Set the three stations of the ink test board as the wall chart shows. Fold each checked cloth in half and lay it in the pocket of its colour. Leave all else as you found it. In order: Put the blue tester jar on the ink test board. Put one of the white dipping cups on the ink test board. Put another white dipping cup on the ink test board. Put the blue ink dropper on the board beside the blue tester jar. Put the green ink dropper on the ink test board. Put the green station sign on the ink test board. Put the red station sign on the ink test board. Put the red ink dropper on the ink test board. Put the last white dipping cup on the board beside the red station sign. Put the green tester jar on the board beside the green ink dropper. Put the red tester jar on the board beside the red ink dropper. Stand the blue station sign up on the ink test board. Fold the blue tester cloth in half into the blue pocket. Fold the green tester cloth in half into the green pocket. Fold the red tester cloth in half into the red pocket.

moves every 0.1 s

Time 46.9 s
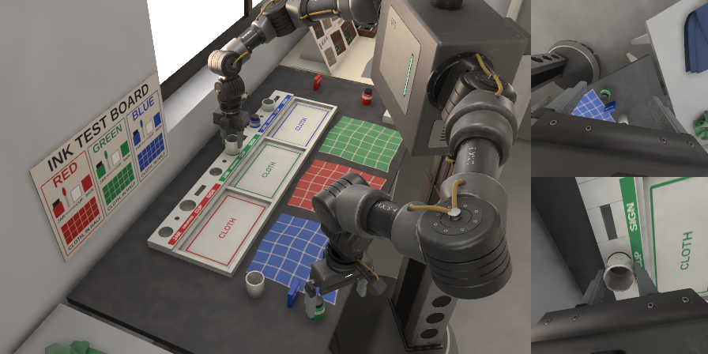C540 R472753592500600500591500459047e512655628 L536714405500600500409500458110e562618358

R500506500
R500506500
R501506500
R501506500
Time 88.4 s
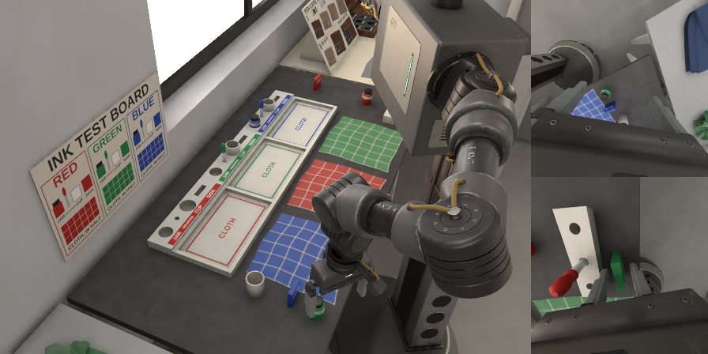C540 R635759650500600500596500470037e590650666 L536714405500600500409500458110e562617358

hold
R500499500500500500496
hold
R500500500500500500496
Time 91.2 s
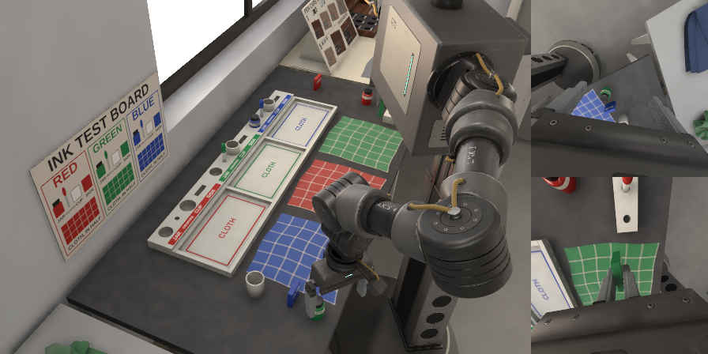C540 R603741633500600500595500469014e578625670 L536714405500600500409500458110e562617358

R450500484500502500500
R449500485
R449500486499502500500
R450500488
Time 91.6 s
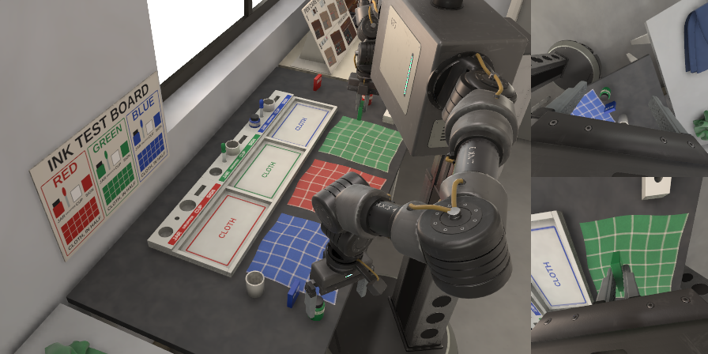C540 R583742627500600500594500467014e575622670 L536714405500600500409500458110e562617358

R450499489500502500500
R450499490
R450500490500502499500
R450500491
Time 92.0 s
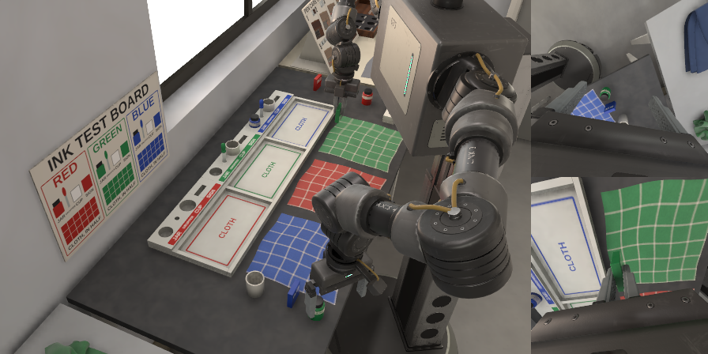C540 R563741623499600499593500465014e572626670 L536714405500600500409500458110e562617358

R449500491501502499500
R450500491
R449500490501501500500e476529491
R449500490500501500500
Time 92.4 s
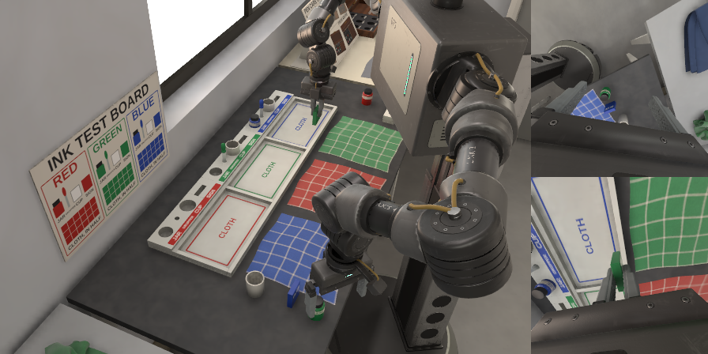C540 R542741620500600500593500463014e565638667 L536714405500600500409500458110e562617358

R449500490500502500500
R450501490
R449500490500502500500
R449500490
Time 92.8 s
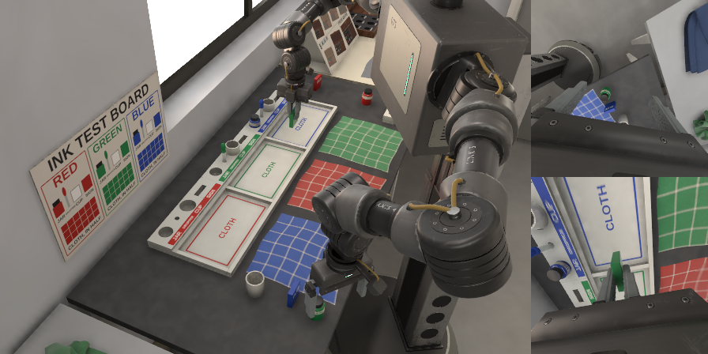C540 R522741616500600499592499460014e554647662 L536714405500600500409500458110e562617358

R449500490501502500500
R449500490e463510480
R449500490e460499480
R448500490500501501500e459493479
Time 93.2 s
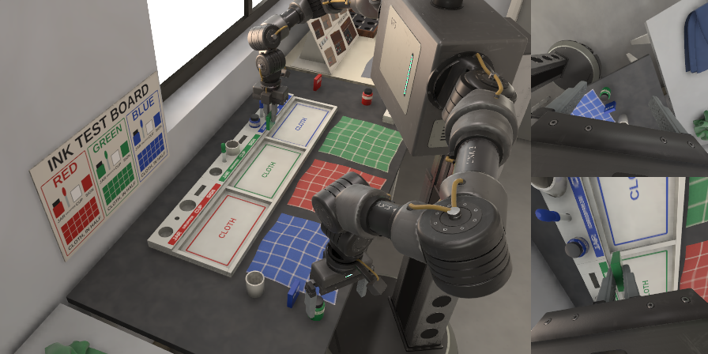C540 R502741612501600500591499459014e540651654 L536714405500600500409500458110e562617358

R449501490e463497477
R454504492
R462507493
R474512495
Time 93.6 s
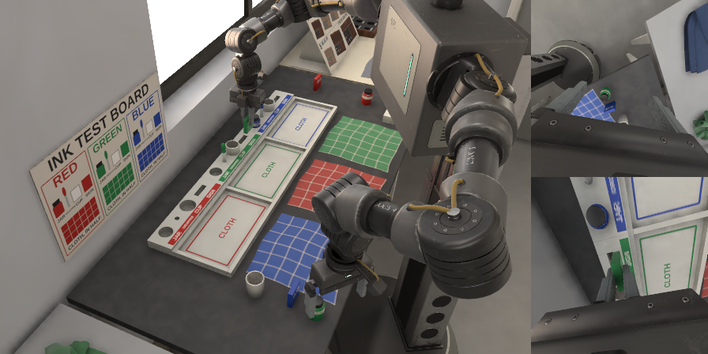C540 R484743609500600500591499458014e527652645 L536714405500600500409500458110e562617358

R486515497
R495514499
R499509500
R500505500
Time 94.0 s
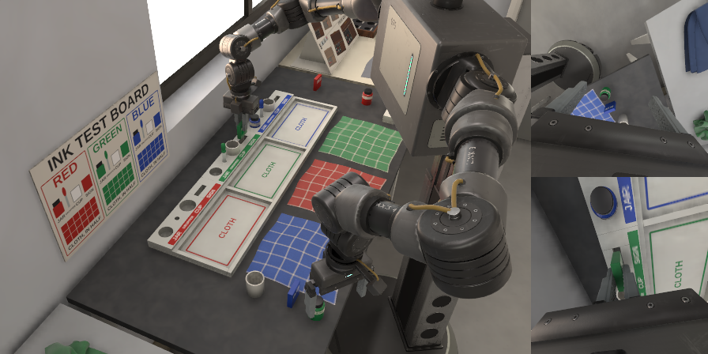C540 R480748608500600500591500458014e524655641 L536714405500600500409500458110e562617358

R501502500
hold
hold
R500500500
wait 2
R500501500
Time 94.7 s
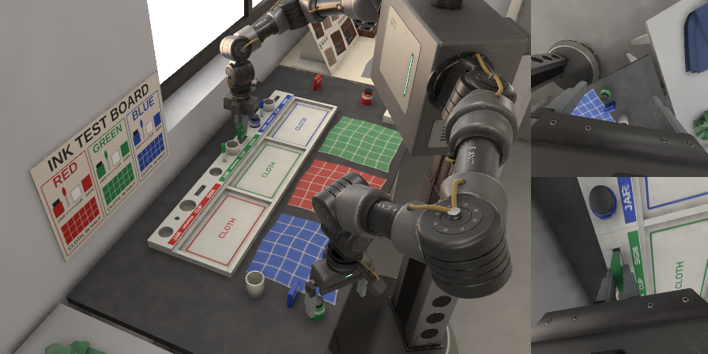C540 R480749608500600500591500458014e525655641 L536714405500600500409500458110e562617358

R500502501
R500503501
R500503501
R500504501
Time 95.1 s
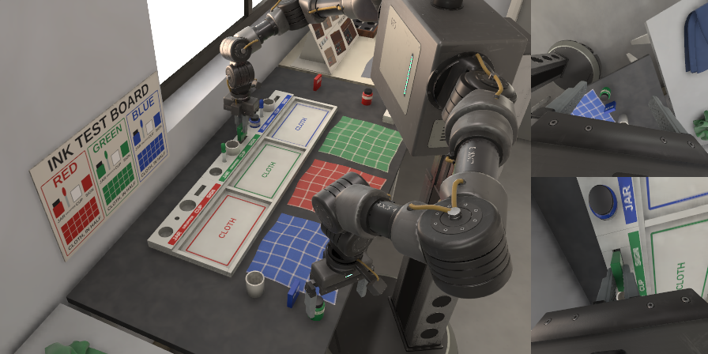C540 R480750609500600500591500458014e525656641 L536714405500600500409500458110e562617358

R500505500
R500505500
R500505500
R500505500
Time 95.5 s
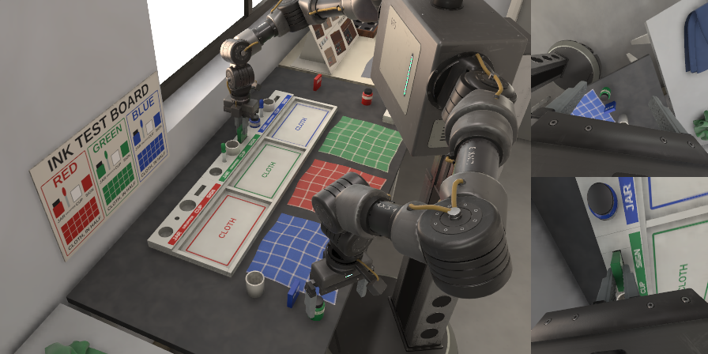C540 R480752609500600500591500458014e525657641 L536714405500600500409500458110e562617358

R500506500
R500506500
R501505500
R500505499
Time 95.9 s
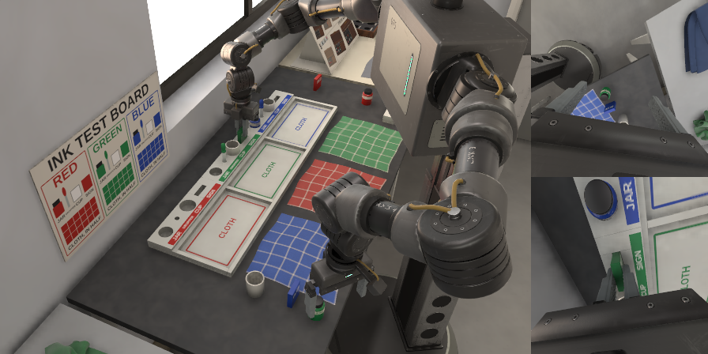C540 R480754609500600500591500458014e525658640 L536714405500600500409500458110e562617358

R500505499
R500505500
R500505501
R500505501
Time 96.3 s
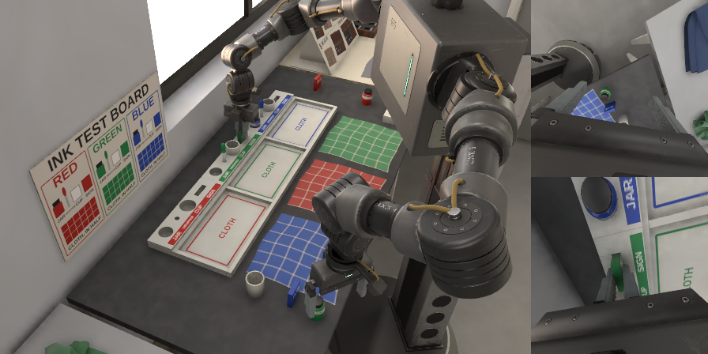C540 R480756609500600500591500458014e525659639 L536714405500600500409500458110e562617358

R500506500
R500506500
R500506500
R500500500
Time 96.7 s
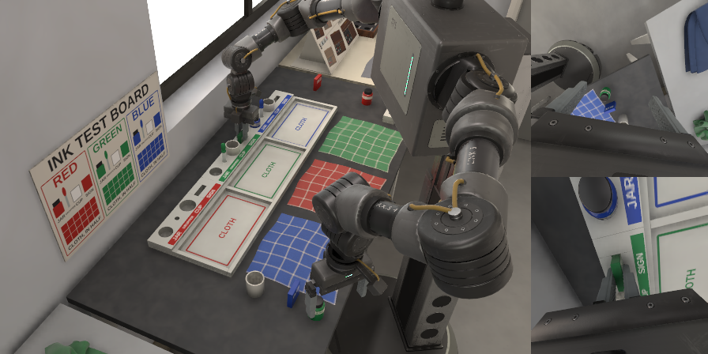C540 R480758609500600500591500458014e524660639 L536714405500600500409500458110e562617358

hold
hold
hold
hold
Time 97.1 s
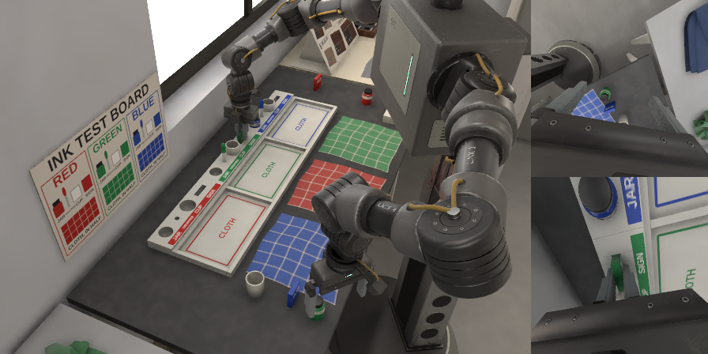C540 R480758609500600500591500458014e525660639 L536714405500600500409500458110e562617358

hold
R501500500500500500522
hold
hold
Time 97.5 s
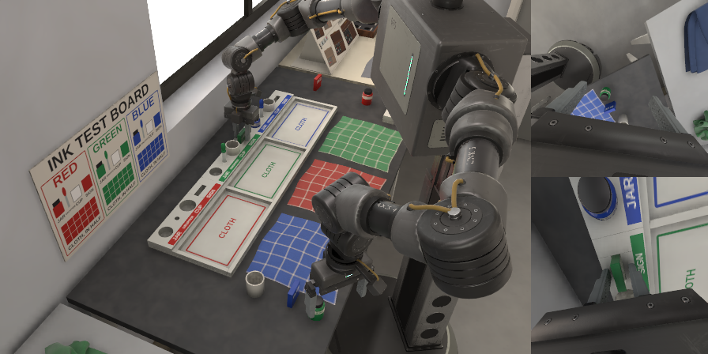C540 R480758609500600500591500458036e525660639 L536714405500600500409500458110e562617358

hold
R500499500
R500491500
R500479500
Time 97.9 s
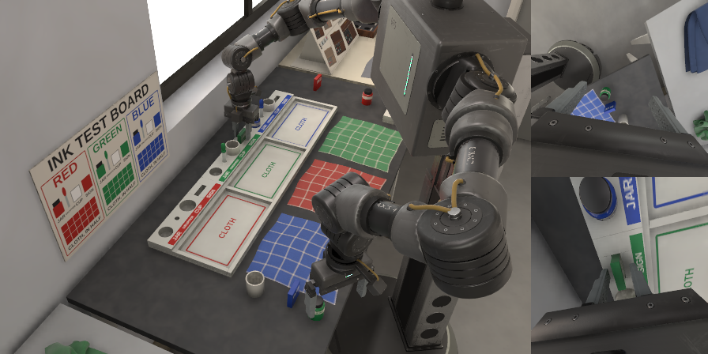C540 R480756609500600500591500458036e525659639 L536714405500600500409500458110e562617358

R500471500
R500469500
R500477500
R500488500
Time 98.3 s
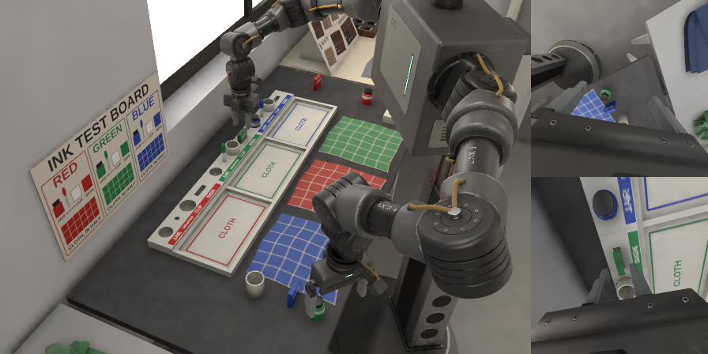C540 R480745609499600500591500458036e525654642 L536714405500600500409500458110e562617358

hold
hold
R502493501e499492503
R507486503e501485508
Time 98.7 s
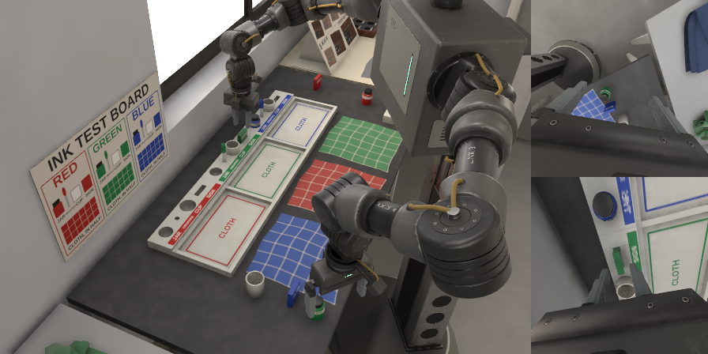C540 R480744609500600500591500458036e525653643 L536714405500600500409500458110e562617358

R517482509e510482516
R529484515
R539488521
R544494524
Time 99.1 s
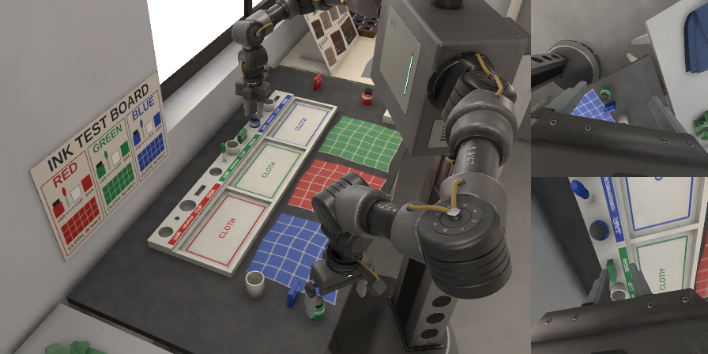C540 R490738614500600500591500458036e532647651 L536714405500600500409500458110e562617358

R547497525500501499500
R547499525
R547500524500501500500
R547500525500501500500
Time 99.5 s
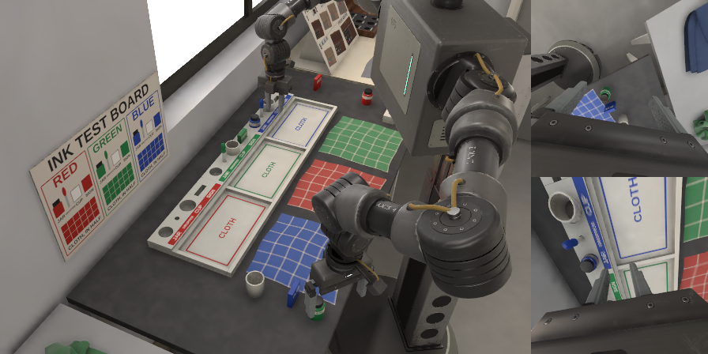C540 R511738625500600500590500457036e547641661 L536714405500600500409500458110e562617358

R546500527
R543499531500501500500
R540500535500502500500
R536500538
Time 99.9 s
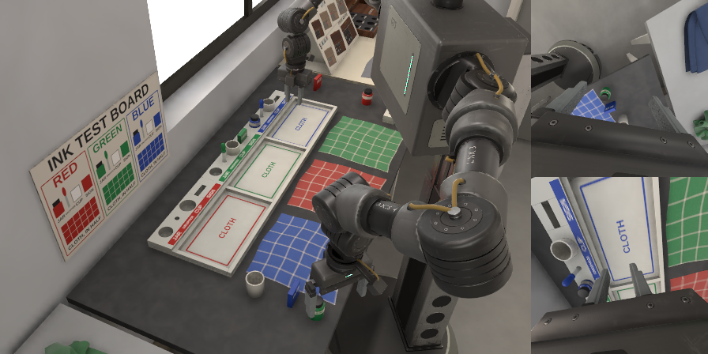C540 R527738637500600501589500455036e563632667 L536714405500600500409500458110e562617358

R531500542
R526499545499501500500
R522499549
R518499550500501500500
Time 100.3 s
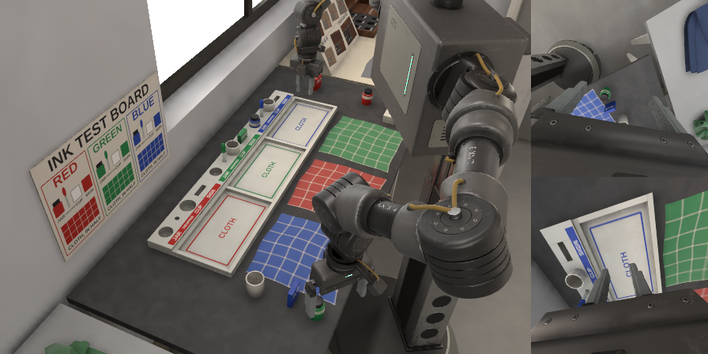C540 R537737655500600500589500454036e574621670 L536714405500600500409500458110e562617358

R515500551500501500500
R515500550500502500500
R515500550
R515499551
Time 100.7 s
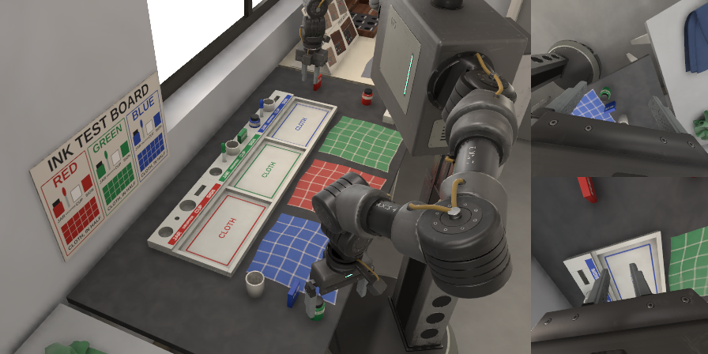C540 R543738675500600500588500452036e578616670 L536714405500600500409500458110e562617358

R515499551501501500500
R516500551
R515502550500501500500
R515504550500501500500
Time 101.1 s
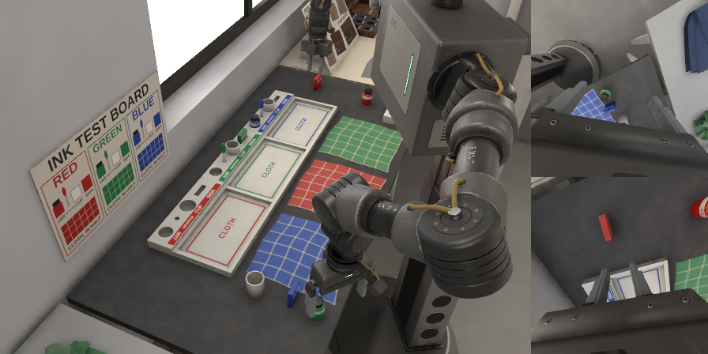C540 R549738694500600500587500451036e578616670 L536714405500600500409500458110e562617358

R513508545
R512512537
R508515526
R505516516
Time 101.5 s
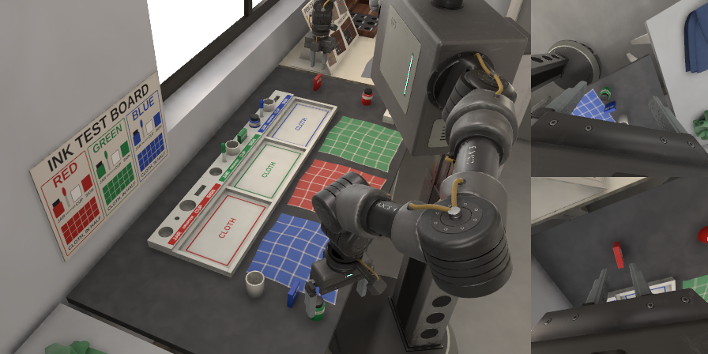C540 R554743708500600499587500451036e574623670 L536714405500600500409500458110e562617358

R502513507
R500509503
hold
R501502500
